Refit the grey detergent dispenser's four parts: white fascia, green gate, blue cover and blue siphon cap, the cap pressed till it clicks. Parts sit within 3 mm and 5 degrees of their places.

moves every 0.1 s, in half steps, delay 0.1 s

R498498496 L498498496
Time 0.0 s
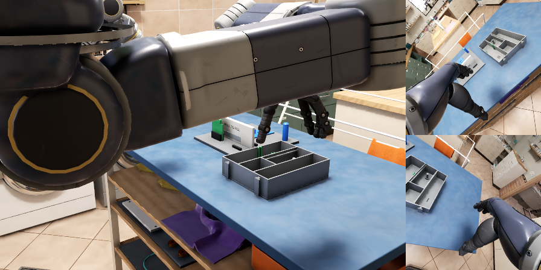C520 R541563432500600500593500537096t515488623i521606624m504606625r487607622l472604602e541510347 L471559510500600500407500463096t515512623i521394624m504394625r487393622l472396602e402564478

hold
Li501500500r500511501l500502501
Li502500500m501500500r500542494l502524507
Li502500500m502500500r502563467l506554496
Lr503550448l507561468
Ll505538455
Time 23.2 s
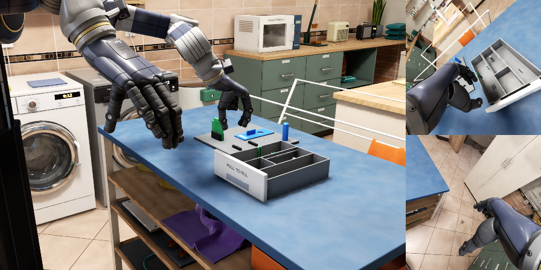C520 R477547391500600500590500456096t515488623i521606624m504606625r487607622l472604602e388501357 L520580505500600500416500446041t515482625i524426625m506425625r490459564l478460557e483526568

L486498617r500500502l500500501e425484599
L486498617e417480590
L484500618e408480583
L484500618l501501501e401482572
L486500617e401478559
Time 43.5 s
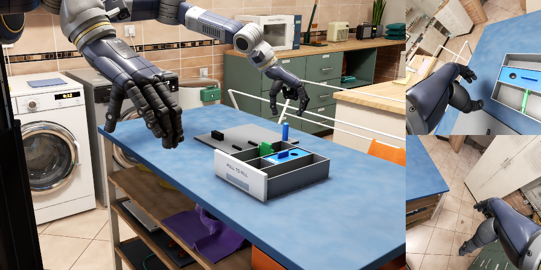C520 R477547391500600500590500456096t515488623i521606624m504606625r487607622l472604602e388501357 L562580533502600500400502508052t515487625i524419626m506419626r490460565l479461560e475509583

L516498585499438502500e504494495
L517500588499440502500e506494492
L517504588502444501500e510504488
L514516575502454501500e513510484
L510526557500466500500
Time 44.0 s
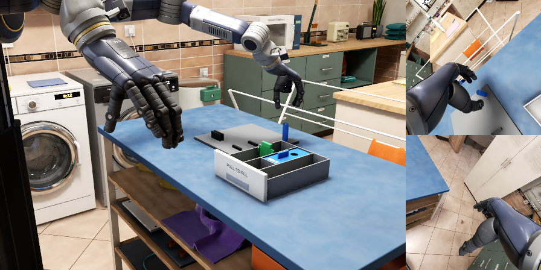C520 R477547391500600500590500456096t515488623i521606624m504606625r487607622l472604602e388501357 L567581557500600500411500454052t515487625i524419626m506419626r490460566l479461560e476509583

L505532535500480500500
L502530514500490500500
L499518504
hold
L497498500
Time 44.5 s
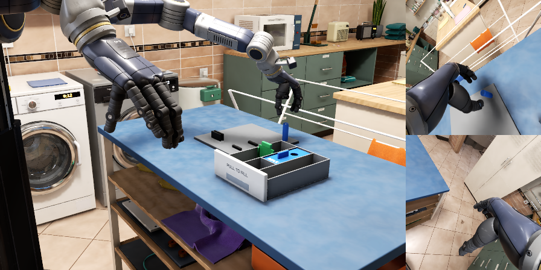C520 R477547391500600500590500456096t515488623i521606624m504606625r487607622l472604602e388501357 L568588563500600500418500442052t515487625i524419626m506419626r490460566l479461560e477513580

hold
L497500500500498500500t500496500i500505500m500505500
L497510500t500495500i500506500
L497520500t500495500i500506500m500505500
L497528500500498500500t500496500i500507500m500505500
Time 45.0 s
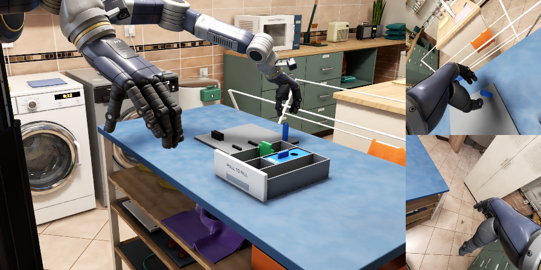C520 R477547391500600500590500456096t515488623i521606624m504606625r487607622l472604602e388501357 L568590563500600500419500442044t515483625i524424626m506424626r490460566l479461560e478514580

L497532500t500496500i500507500m500505500
L497534500500498500500t500496500i500507500m500506500
L497532500t499495500i500507500m500506500e508514486
L497522500t499495500i500507500m500506500
L497514500t500495500i500507500m500506500
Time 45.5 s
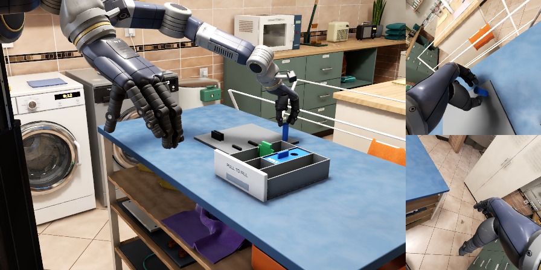C520 R477547391500600500590500456096t515488623i521606624m504606625r487607622l472604602e388501357 L568598563500600500420500440028t515477625i524435626m506432626r490460566l479461560e479518577

Lt500495500i499507500m500506500
Lt500494500i499507500m500506500
Lt500494500i500508500m500506500
Lt500497499i500506499m500506499
Lt500500499i500502498m500506499
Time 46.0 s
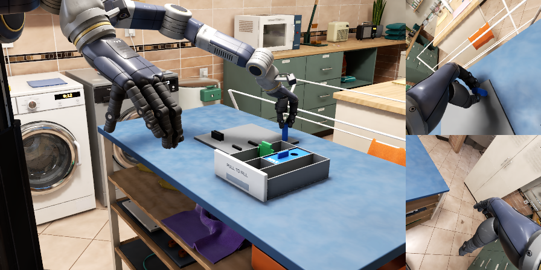C520 R477547391500600500590500456096t515488623i521606624m504606625r487607622l472604602e388501357 L568600563500600500420500440013t515471625i524444627m506441626r490460566l479461560e479519577

Lt501493498i499506498m500502499
Lt502485497i498508498m500502499r500500498l500499498
Lt502482496i498509498m500503498r500500497l501500497
Lt502484496m500505497r500500497l501500497
Lt502486496i497510496m500507497r500500497l501500497
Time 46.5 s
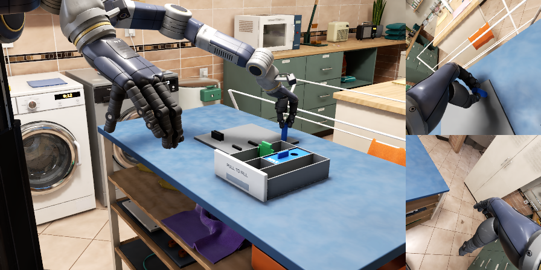C520 R477547391500600500590500456096t515488623i521606624m504606625r487607622l472604602e388501357 L568600563500600500420500440011t514469625i525445627m506442626r490460564l479461558e479519577

Lr500500497
Lr500500497l500500498
L497496500t503486496r500500497l500500498
L497480500
L497460500r500499497l500499498
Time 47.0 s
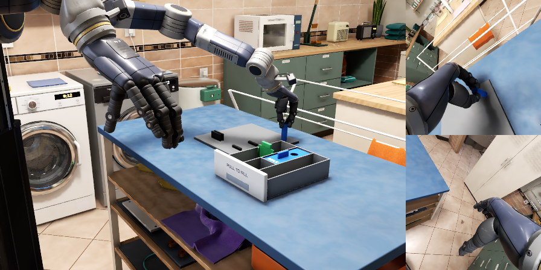C520 R477547391500600500590500456096t515488623i521606624m504606625r487607622l472604602e388501357 L568599563500600500420500440011t514469625i524446626m507442626r490460559l479461554e479519577

L498436499
L496418492500502500500e498458512
L493414461500516500500r499499499l500499499e497450510
L491424428500532500500e499454504
L489452399501544498500i498509497r500499499l500499499e503476497
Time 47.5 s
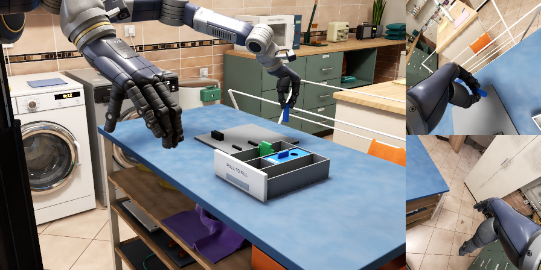C520 R477547391500600500590500456096t515488623i521606624m504606625r487607622l472604602e388501357 L568580557500600500415500447011t514469625i524446626m507442626r490459557l478459552e477510580

L487482382500554497500r500498499e512494489
L486498373498560499500t503485496i498510497e515502481
L487500376498562499500t503483495i497511496m499507496e516506480
L485500378498560499500t503485496i497510497m499507497e520514472
L488504385500554497500t503483495i497510496m499507496e522516466
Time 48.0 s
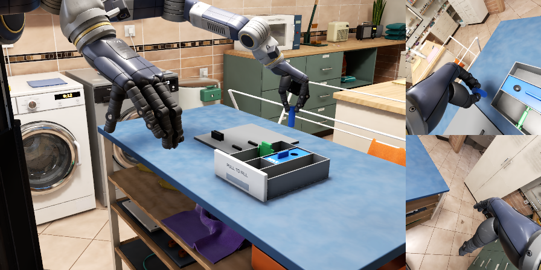C520 R477548391500600500590500456096t515488623i521606624m504606625r487607622l472604602e388501357 L565576525502600500400502498010t514469625i525446627m506443625r490457556l478458551e480506577

L488522406500542497500m500507497e518524468
L490542433498530499500t503481494i497511496m500508496e517532470
L495546465497518500500t504480494e509532479
L497538487e504526488
L498520499
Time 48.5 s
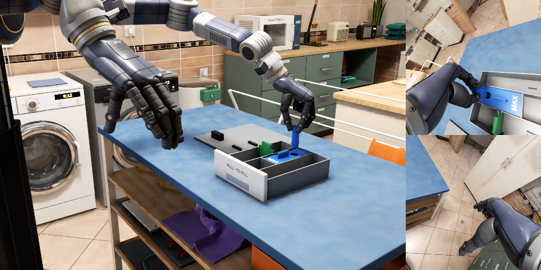C520 R477548390500600500590500456096t515488623i521606624m504606625r487607622l472604602e388501357 L563584505502600499404502528009t515469625i525447627m506443625r490457556l478458551e484513570

Lt503486496i497509496m500506497
hold
hold
hold
hold
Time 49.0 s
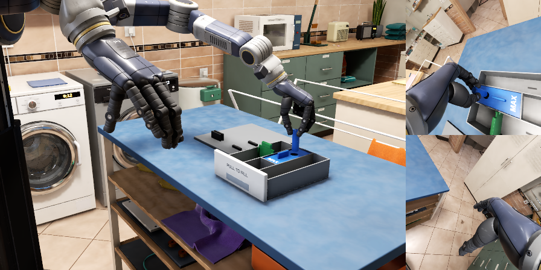C520 R477547391500600500590500456096t515488623i521606624m504606625r487607622l472604602e388501357 L563586505502600498404502528010t515469625i526446626m507442625r490457556l478458551e484514569

hold
hold
L497500503
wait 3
L497500500
L497506500504500501500
L496510502
L497510503502500501500
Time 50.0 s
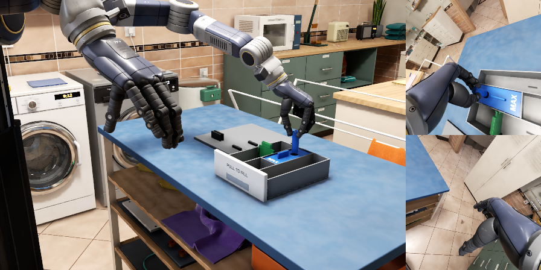C520 R477547391500600500590500456096t515488623i521606624m504606625r487607622l472604602e388501357 L563587505502600500404502528010t515469625i526446626m507442625r490457556l478458551e485515569

L500510503
L499510502
L497508500
L499508502
L499510502
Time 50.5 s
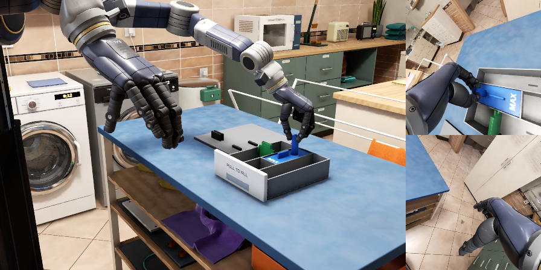C520 R477547391500600500590500456096t515488623i521606624m504606625r487607622l472604602e388501357 L563591505501600500404501528010t515469625i526446626m507442625r490457556l478458551e485516568

L497510500
L497510500
L499510502
L499510502
L497510500
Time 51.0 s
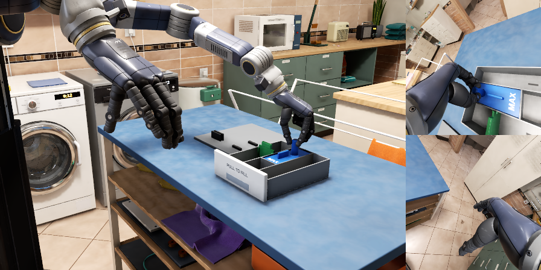C520 R477547391500600500590500456096t515488623i521606624m504606625r487607622l472604602e388501357 L563594505501600500404501528010t515469625i526446626m507442625r490457556l478458551e485518567

L497510500
L496510502
L497510503
L499510502e505498491
L499510502e505498491
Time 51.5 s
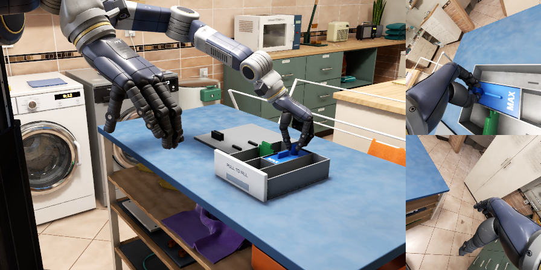C520 R477547391500600500590500456096t515488623i521606624m504606625r487607622l472604602e388501357 L563597505501600500404501528010t515469625i526446626m507442625r490457556l478458551e485520567

L499508502e503504493
L497510500e498512496
L497510500e498512496
L497512503t503485496e501508496
L497516503t503483494i496510496m499507497
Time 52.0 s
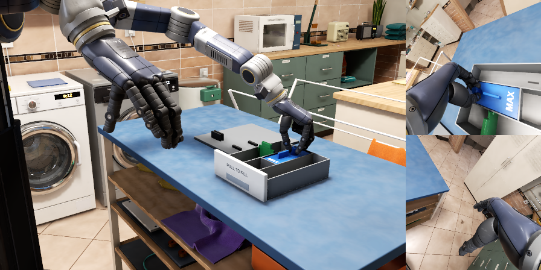C520 R477547391500600500590500456096t515488623i521606624m504606625r487607622l472604602e388500357 L563599505501600500404501528010t515469625i526446626m507443625r490457556l478458551e485521565

L497520503t503480494i496511496m499508497
L497520503
L497518503502500501500
hold
hold
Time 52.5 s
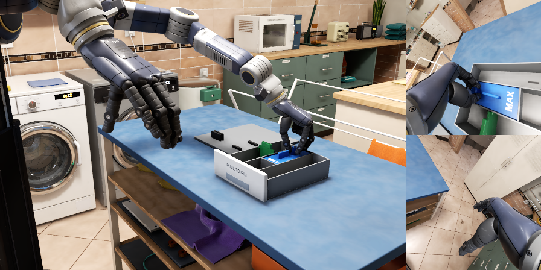C520 R477547390500600500590500456096t515488623i521606624m504606625r487607622l472604602e388501357 L563600505502600500404502528009t515469625i525447626m506443625r490457556l478458551e485522565

L496506505
L496498505
L497494503
L497492503
hold
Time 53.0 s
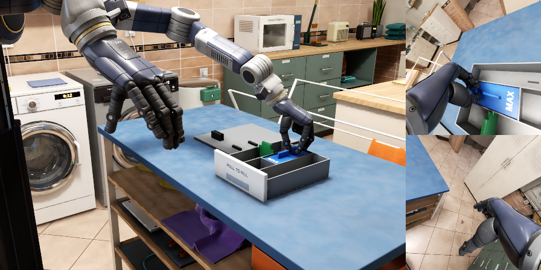C520 R478548391500600500590500456096t515488623i521606624m504606625r487607622l472604602e388501357 L563599505501600501404501528009t515469625i525447626m506443625r490457556l478458551e485521565

hold
hold
hold
L499496502t502485495i497508497m500506497
L499494502t501495499i499503499m500502499
L497492500t500501500i500499500m500499500
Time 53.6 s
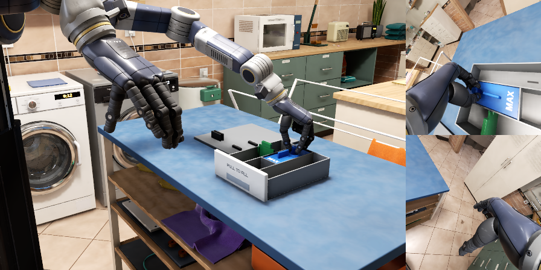C520 R477547391500600500590500456096t515488623i521606624m504606625r487607622l472604602e388501357 L563599505501600501404501528010t515469625i525447626m506443625r490457556l478458551e485521566

L496490502t500502500i500498500m500498500
L496478502t500503500i500496500m500497500
L497466500t500504500i500495500m500496500
L497450500t500509500i500484500m500489500r500502504l500501501e503468505
L494436501t500511499i500483499m500486500r500501504l501502505
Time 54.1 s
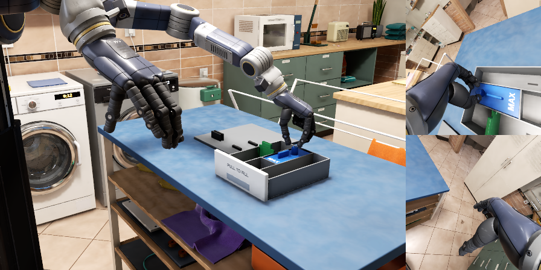C520 R477547391500600500590500456096t515488623i521606624m504606625r487607622l472604602e388501357 L563593505501600501404501528020t515474625i525441626m506438625r490457556l478458551e485519567

L485422503t500506499i499486499r500502507l500501504
L473422504i499494499l500501503
L458440507r500499503l500500502e485462529
L450460508r500500502e482466529
L454480506r500500502l501500502
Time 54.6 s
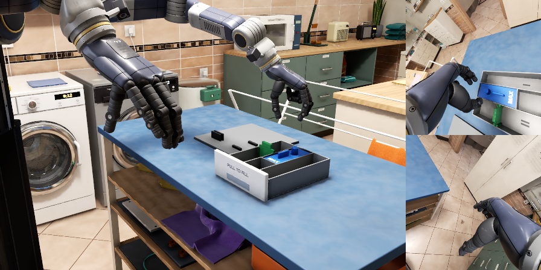C520 R477547391500600500590500456096t515488623i521606624m504606625r487607622l472604602e388501357 L556575506502600501404501528041t515481624i524425625m506425625r490459563l478460556e483507573

L466494504
L482498503r500501501l500500502
hold
L497500500r500500501
hold
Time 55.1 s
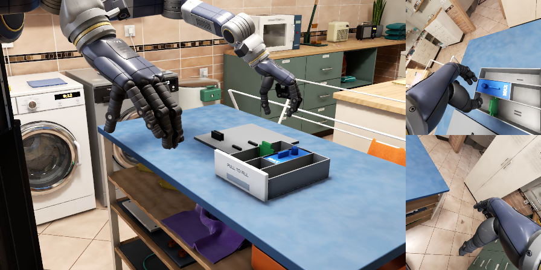C520 R477547391500600500590500456096t515488623i521606624m504606625r487607622l472604602e388501357 L551573507501600501404501528041t515481624i524425625m506425625r490460566l478460559e480505577

Ll501501501
hold
hold
hold
hold
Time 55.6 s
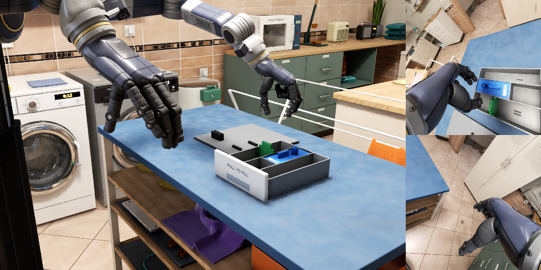C520 R477547391500600500590500456096t515488623i521606624m504606625r487607622l472604602e388501357 L551573507501600501404501528041t515481624i524425625m506425625r490460566l479461560e480505577

done
